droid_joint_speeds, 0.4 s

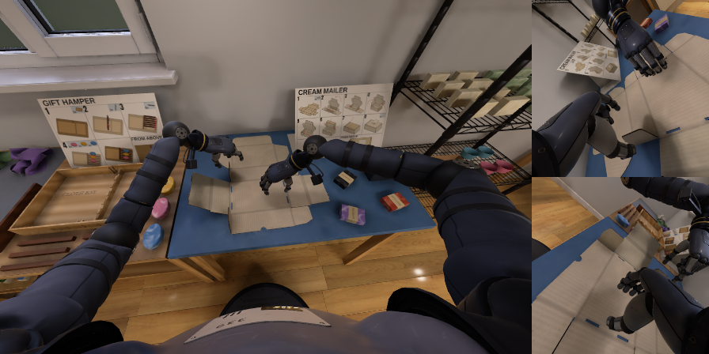R joints 67 41 -86 94 101 -51 -50, 490 -79 53, 0 3 -100, -3 100 3, 57, tips 15 11 125, 21 83 126, 4 83 126, -13 83 122, -27 86 109. L joints 42 21 -30 83 67 -75 -52, 604 90 102, 18 -11 -98, -21 97 -15, 49, tips 15 -3 124, 15 -90 125, 6 -44 74, -10 -40 66, -22 -39 60. Torso joints 665. Base. Head -5 52. Camera 126 -5 609, 61 -5 -79, -9 -100 0

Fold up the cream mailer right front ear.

[-0.33, 0.68, 0.20, 0.48, 0.24, 0.27, -0.38, 0.40, 0.000, 0.000, 0.000, 0.000, 0.000, 0.000, 0.000, 0.000, 0.000, 0.000, 0.000, 0.000, 0.000, 0.000, 0.000, 0.21, 0.12, -0.04, 0.28, 0.27, -0.66, 0.32, 0.48, 0.000, 0.000, 0.000, 0.000, 0.000, 0.000, 0.000, 0.000, 0.000, 0.000, 0.000, 0.000, 0.000, 0.000, 0.000, 0.000, 0.000, 0.000, 0.000, 0.00, 0.00]
